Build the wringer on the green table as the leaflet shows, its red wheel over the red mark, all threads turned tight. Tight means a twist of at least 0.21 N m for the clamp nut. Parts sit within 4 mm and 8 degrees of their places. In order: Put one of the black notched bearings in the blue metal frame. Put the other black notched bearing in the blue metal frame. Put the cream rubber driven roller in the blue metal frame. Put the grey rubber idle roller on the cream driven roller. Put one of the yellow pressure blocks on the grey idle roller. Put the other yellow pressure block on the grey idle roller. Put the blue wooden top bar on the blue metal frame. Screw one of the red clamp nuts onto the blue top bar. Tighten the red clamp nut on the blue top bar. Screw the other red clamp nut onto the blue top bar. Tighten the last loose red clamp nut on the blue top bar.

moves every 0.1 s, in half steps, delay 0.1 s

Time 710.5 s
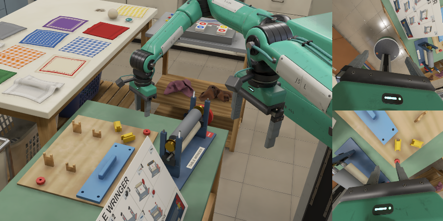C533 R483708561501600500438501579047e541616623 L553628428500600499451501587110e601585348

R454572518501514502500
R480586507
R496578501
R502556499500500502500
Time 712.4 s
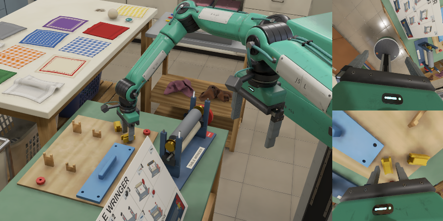C533 R471742565500600500448500586047e527628611 L553628428500600499451501587110e601585348

R502504500
hold
hold
R502498499500500500460
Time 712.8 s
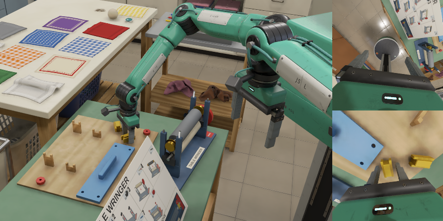C533 R471745565500600500448500586047e527629611 L553628428500600499451501587110e601585348

R502498499500500500460
R502498499500500500460
hold
R502488499
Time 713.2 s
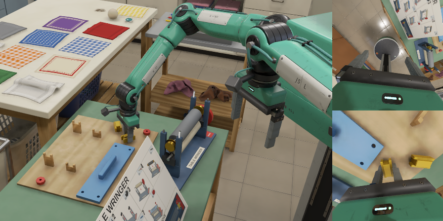C533 R471745565500600500448500586027e526630611 L553628428500600499451501587110e601585348

R502472499
R502448500
R504424501
R504418499
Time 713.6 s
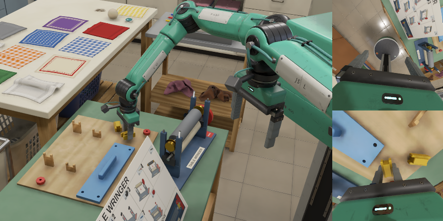C533 R471739565500600500448500586027e528627613 L553628428500600499451501587110e601585348

R504430499
R502454500
hold
hold
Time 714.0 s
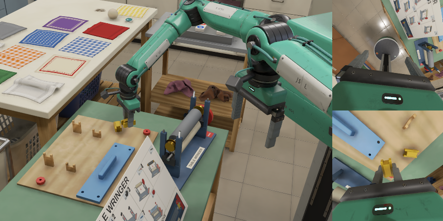C533 R472725565500600500448500586027e533622617 L553628428500600499451501587110e601585348

R500498498
R502496499
R502486499
R504472501
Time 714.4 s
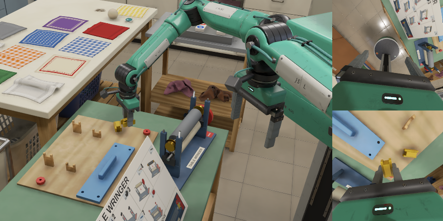C533 R471725565500600500448500586027e533622617 L553628428500600499451501587110e601585348

R505446497500498500500
R508414492500492500500
R516400485500482500500
R527410474500468500500
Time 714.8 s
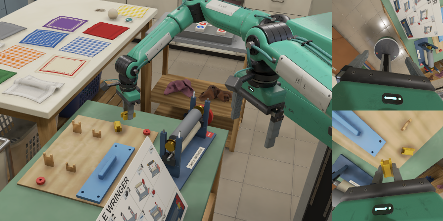C533 R472713564500600500446500584027e536619620 L553628428500600499451501587110e601585348

R536430463500454498500
R540454454500442498500
R543472449500436500500
R546482447500436500500
